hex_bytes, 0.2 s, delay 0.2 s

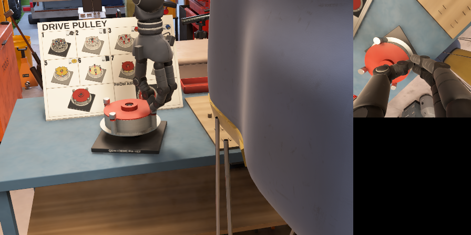R -66 412 1001, 1 100 0, 75 -1 -66, 0, tips 0 -7 175, 15 5 176, -15 11 178. Camera 534, -1 42 91, 100 2 0

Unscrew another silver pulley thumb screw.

7F97EC7FF8027F233EFFF800800800800800800800800800
